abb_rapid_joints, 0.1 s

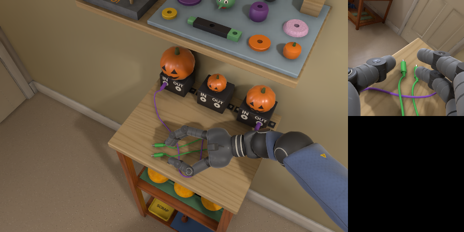R joints 76 39 -94 86 -29 43 115, 812 20 68, -18 91 -37, 86 33 40, 30, tips 0 -27 176, 15 26 178, -15 26 178. Torso joints 653. Base. Camera 415 -138 864, 53 21 -82, 33 -95 -3
MoveAbsJ [76.0,38.8,-94.5,85.7,-29.2,43.4,115.1], vmax, fine, tool0;
g_MoveTo 30.1;
Set_thumb [0.0,-26.9,176.2];
Set_index [15.2,25.6,178.2];
Set_middle [-15.2,25.7,178.3];
Set_torso [652.7];
Set_base [0.0,0.0,0.0];

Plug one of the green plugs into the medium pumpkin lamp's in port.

MoveAbsJ [75.9,38.6,-94.5,85.5,-29.2,43.3,115.1], vmax, fine, tool0;
g_MoveTo 25.6;
Set_thumb [0.0,-23.9,177.2];
Set_index [15.2,21.6,178.2];
Set_middle [-15.2,20.6,178.3];
